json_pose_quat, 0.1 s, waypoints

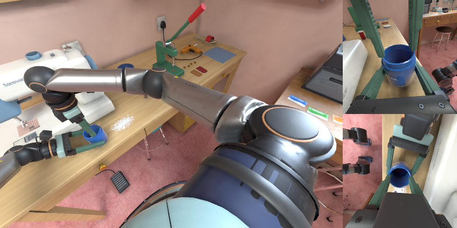R 508 -9 852, -1 0 -100, 100 0 -1, 47. L 507 -18 788, -16 -92 -37, -99 17 0, 68. Camera 95 -52 1283, 45 -43 -78, -69 -72 0
{"right": {"position": [0.508, -0.009, 0.852], "rotation": [0.004, -0.708, -0.707, 0.007], "gripper": 0.047}, "left": {"position": [0.507, -0.018, 0.788], "rotation": [0.430, 0.533, -0.632, 0.363], "gripper": 0.068}}

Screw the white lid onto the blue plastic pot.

{"right": {"position": [0.507, -0.008, 0.852], "rotation": [0.002, -0.710, -0.704, 0.006]}, "left": {"position": [0.506, -0.017, 0.789], "rotation": [0.431, 0.530, -0.632, 0.366], "gripper": 0.059}}
